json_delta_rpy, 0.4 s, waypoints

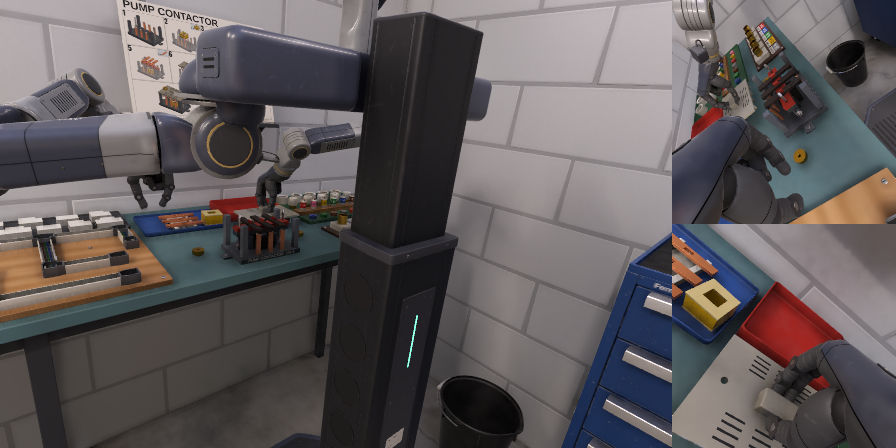R 489 -109 65, 0 0 -100, 100 0 0, 17, tips 15 31 124, 24 62 125, 6 62 125, -10 43 56, -22 42 51. L 350 245 153, 0 0 -100, -1 100 0, 11, tips 15 -28 124, 15 -65 125, 6 -44 75, -10 -40 66, -22 -39 59. Base. Camera -472 450 390, 71 -63 -31, -63 -77 9

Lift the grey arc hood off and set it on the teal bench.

{"right": {"position": {"x": 0.3, "y": 0.3, "z": -22.5}, "rotation": {"roll": 0.0, "pitch": -0.1, "yaw": 0.0}, "grip": 0.02, "thumb": {"thumb_x": 2.1, "thumb_y": 19.6, "thumb_z": -6.9}, "index": {"index_x": -2.0, "index_y": -9.9, "index_z": -3.8}, "middle": {"middle_x": -0.7, "middle_y": -10.8, "middle_z": -4.8}, "ring": {"ring_x": 0.2, "ring_y": -0.1, "ring_z": 0.1}, "little": {"little_x": 0.5, "little_y": 0.0, "little_z": 0.0}}, "left": {"position": {"x": 0.0, "y": -0.2, "z": 0.1}, "thumb": {"thumb_x": 0.3, "thumb_y": -0.1, "thumb_z": -0.4}, "index": {"index_x": 0.1, "index_y": -0.8, "index_z": 0.0}, "middle": {"middle_x": -0.1, "middle_y": 0.1, "middle_z": 0.0}, "ring": {"ring_x": -0.1, "ring_y": 0.1, "ring_z": -0.1}, "little": {"little_x": 0.2, "little_y": 0.0, "little_z": 0.0}}, "base": {"forward": -0.1, "left": 0.0, "turn_left": 0.0}}
